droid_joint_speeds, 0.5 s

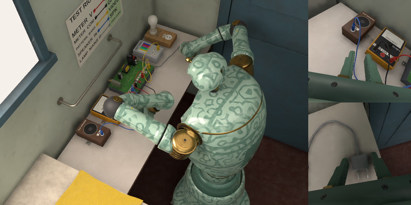R joints 84 63 -103 105 82 -108 -8, 455 -461 18, 6 -57 -82, -100 -9 -1, 49. L joints 116 13 -122 132 113 -136 29, 434 154 158, 61 48 -63, 62 -79 1, 22. Torso joints 258. Base. Camera -267 835 1684, 36 -44 -82, -80 -60 -3

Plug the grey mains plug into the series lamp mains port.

[-0.01, -0.02, 0.00, -0.02, -0.01, 0.01, 0.00, 0.56, 0.00, 0.00, 0.00, 0.00, 0.00, 0.00, 0.00, 0.80, 0.000, 0.000, 0.000, 0.000]
